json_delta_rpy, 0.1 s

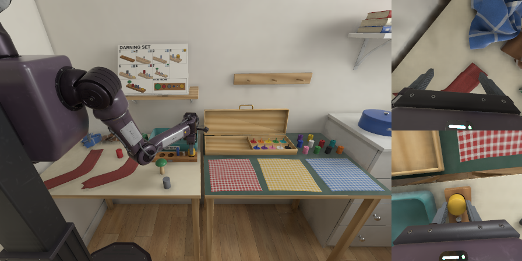R 459 -463 859, 0 0 -100, -100 0 0, 42. L 495 248 884, 0 0 -100, 67 -74 0, 110. Base. Camera -435 -520 1482, 88 3 -48, 2 -100 -2

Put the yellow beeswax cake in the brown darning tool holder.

{"right": {"position": {"x": -1.1, "y": 1.7, "z": -0.6}, "grip": 0.34}}
